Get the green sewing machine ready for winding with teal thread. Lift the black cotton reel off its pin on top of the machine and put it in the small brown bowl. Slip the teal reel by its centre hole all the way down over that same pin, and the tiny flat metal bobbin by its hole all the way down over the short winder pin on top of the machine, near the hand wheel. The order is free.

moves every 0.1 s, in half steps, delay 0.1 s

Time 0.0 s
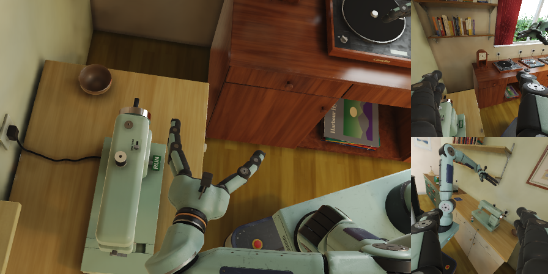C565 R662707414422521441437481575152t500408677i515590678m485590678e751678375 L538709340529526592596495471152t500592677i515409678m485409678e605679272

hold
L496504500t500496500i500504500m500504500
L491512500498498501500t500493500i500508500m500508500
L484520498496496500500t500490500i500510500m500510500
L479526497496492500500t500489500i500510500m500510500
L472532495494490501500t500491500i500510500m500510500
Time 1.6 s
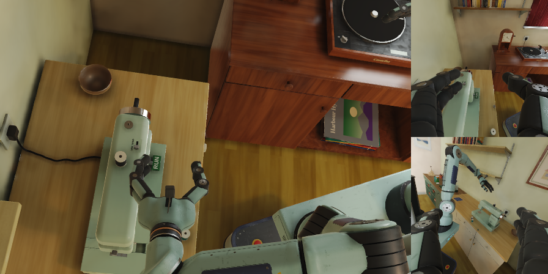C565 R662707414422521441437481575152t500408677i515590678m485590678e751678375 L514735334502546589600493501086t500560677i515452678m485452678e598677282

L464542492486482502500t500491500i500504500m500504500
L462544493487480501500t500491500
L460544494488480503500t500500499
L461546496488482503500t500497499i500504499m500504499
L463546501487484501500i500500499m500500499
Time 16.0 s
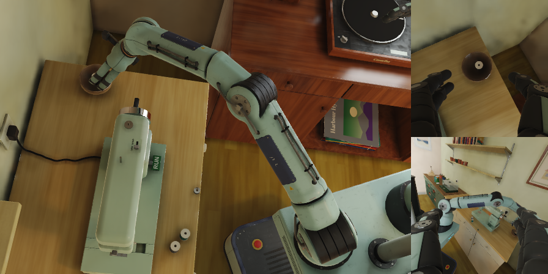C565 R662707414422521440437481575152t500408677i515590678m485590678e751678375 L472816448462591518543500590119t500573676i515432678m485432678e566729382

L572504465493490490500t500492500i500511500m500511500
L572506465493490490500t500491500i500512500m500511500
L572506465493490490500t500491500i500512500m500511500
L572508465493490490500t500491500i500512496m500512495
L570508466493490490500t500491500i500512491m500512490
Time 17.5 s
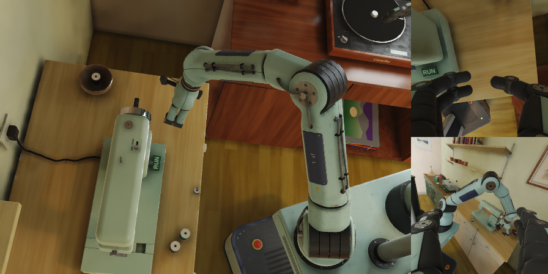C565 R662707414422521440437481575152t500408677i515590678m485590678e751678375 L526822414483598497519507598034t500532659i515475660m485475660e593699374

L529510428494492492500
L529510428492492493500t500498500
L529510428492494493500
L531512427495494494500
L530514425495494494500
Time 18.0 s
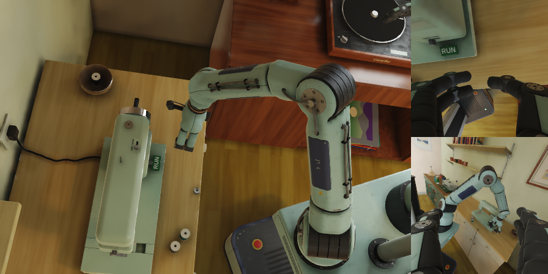C565 R662707414422521440437481575152t500408677i515590678m485590678e751678375 L534825394490599490514511598029t500526659i515475660m485476660e594693367

L529516428493494494500
L529518428493494494500
L530520430496494495500
L528524430496494495500
L524528436496494495500e482500489
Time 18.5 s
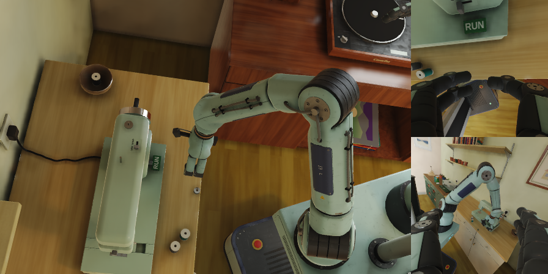C565 R662707414422521440437481575152t500408677i515590678m485590678e751678375 L542830374495599486509514599028t500526658i515475660m485476660e593690361

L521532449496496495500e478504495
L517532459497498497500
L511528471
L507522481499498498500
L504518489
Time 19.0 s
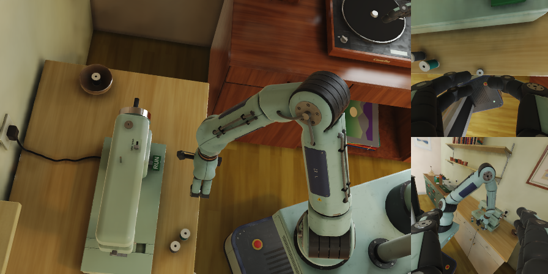C565 R662707414422521441437481575152t500408677i515590678m485590678e751678375 L546838361498599483506517598028t500526658i515475660m485476660e588691360

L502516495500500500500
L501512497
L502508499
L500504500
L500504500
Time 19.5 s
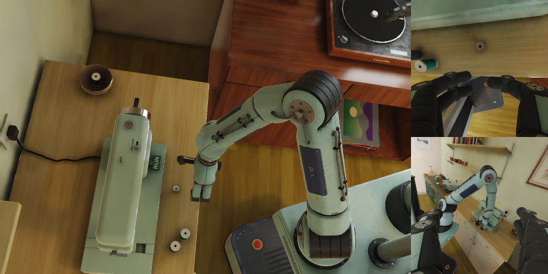C565 R662707414422521441437481575152t500408677i515590678m485590678e751678375 L547841360499599483506517598028t500526658i515475660m485476660e586693362

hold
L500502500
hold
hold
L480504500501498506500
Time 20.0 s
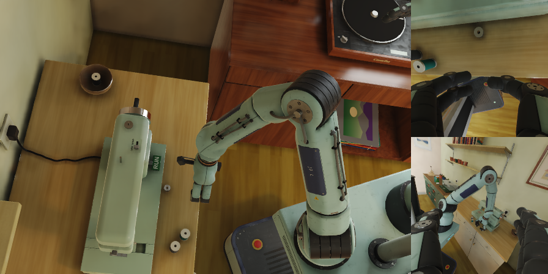C565 R662707414422521441437481575152t500408677i515590678m485590678e751678375 L547842360499599483506517598028t500526658i515475660m485476660e585694362

L461506500499494513500
L437510502498490521500
L423514504500486524500
L422518502500486524500
L430522501499490522500
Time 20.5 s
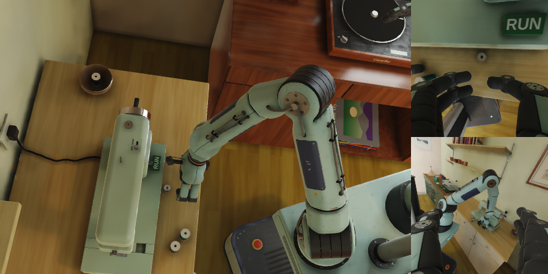C565 R662707414422521441437481575152t500408677i515590678m485590678e751678375 L533845360486597482495517598028t500526658i515475660m485476660e585698368

L454526501500494515500
L478528501
L492526501
L496520502
L498510501
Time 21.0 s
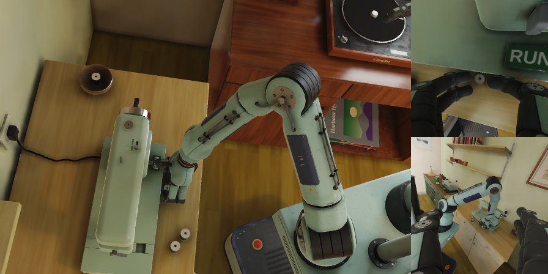C565 R662707414422521441437481575152t500408677i515590678m485590678e751678375 L524852361478596481490517598028t500526658i515475660m485476660e581706375

hold
L500500500
hold
Lt500499500i500502500m500502500
Lt500496500i500505500m500505500
Li500505500m500505500
Lt500496500i500505500m500505500
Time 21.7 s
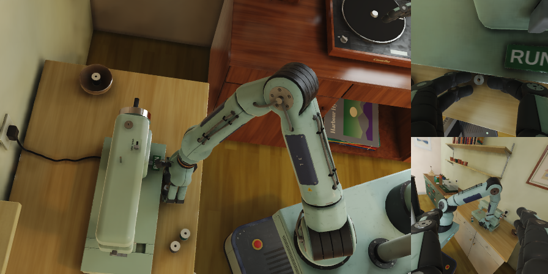C565 R662707414422521441437481575152t500408677i515590678m485590678e751678375 L523852361478596481490517598026t500525659i515477660m485477660e580707375

Lt500497500i500505500m500505500
Lt500497500i500505500m500505500
Lt500497500i500505500m500505500
Lt500496500i500505500m500505500
Lt500496500i500505500m500505500
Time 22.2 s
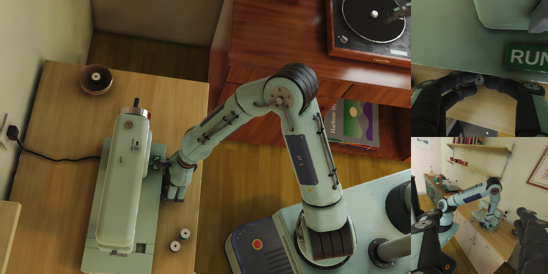C565 R662707414422521441437481575152t500408677i515590678m485590678e751678375 L523852361478596481490517598013t500520659i515485660m485485660e580707375

Lt500501500i500501500m500505500
Lm500505500
Lt500499499i500503498m500500499
Lt500495498i500504498m500501499
Lt500493497i500506497m500502498
